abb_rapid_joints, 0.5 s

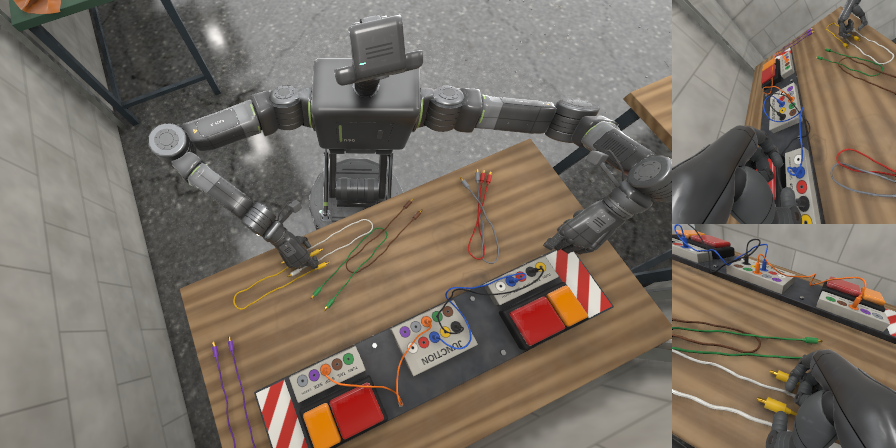R joints 113 66 -113 123 -91 36 -144, 434 -148 844, -19 34 -92, 87 48 0, 15, tips 17 26 106, 17 68 108, 6 43 74, -10 40 67, -22 39 60. L joints 114 84 -71 87 114 -94 -35, 423 467 1042, 0 0 -100, -69 72 0, 15, tips 17 -26 107, 17 -68 107, 6 -43 74, -10 -40 66, -21 -39 59. Torso joints 182. Base. Camera 645 -32 1781, -31 -5 -95, -4 100 -4
T_ROB_R: MoveAbsJ [113.0,65.6,-112.9,123.2,-91.2,35.6,-144.4], vmax, fine, tool0;
T_ROB_R: g_MoveTo 14.9;
T_ROB_R: Set_thumb [17.4,25.9,106.0];
T_ROB_R: Set_index [17.3,68.3,107.9];
T_ROB_R: Set_middle [6.4,43.3,74.3];
T_ROB_R: Set_ring [-10.1,40.0,66.6];
T_ROB_R: Set_little [-21.6,39.1,59.6];
T_ROB_L: MoveAbsJ [114.0,84.0,-71.4,87.3,114.0,-93.8,-34.8], vmax, fine, tool0;
T_ROB_L: g_MoveTo 15.0;
T_ROB_L: Set_thumb [17.2,-25.9,106.7];
T_ROB_L: Set_index [17.1,-68.5,107.4];
T_ROB_L: Set_middle [6.3,-43.2,74.4];
T_ROB_L: Set_ring [-9.6,-40.4,66.0];
T_ROB_L: Set_little [-21.0,-38.9,59.4];
Set_torso [182.2];
Set_base [0.0,0.0,0.0];

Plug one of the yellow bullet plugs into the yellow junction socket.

T_ROB_R: MoveAbsJ [111.1,64.8,-113.4,122.7,-93.3,34.1,-144.1], vmax, fine, tool0;
T_ROB_R: g_MoveTo 14.6;
T_ROB_R: Set_thumb [17.4,25.7,106.0];
T_ROB_R: Set_index [17.3,68.0,107.1];
T_ROB_R: Set_middle [6.4,43.2,73.7];
T_ROB_R: Set_ring [-10.1,40.1,66.7];
T_ROB_R: Set_little [-20.8,39.1,58.9];
T_ROB_L: MoveAbsJ [114.0,83.9,-71.4,87.2,114.0,-93.8,-34.8], vmax, fine, tool0;
T_ROB_L: g_MoveTo 15.1;
T_ROB_L: Set_thumb [17.3,-26.0,106.7];
T_ROB_L: Set_index [17.1,-68.9,107.6];
T_ROB_L: Set_middle [6.3,-43.2,74.5];
T_ROB_L: Set_ring [-9.6,-40.0,65.3];
T_ROB_L: Set_little [-21.3,-38.7,58.6];
Set_base [-0.1,0.2,0.0];
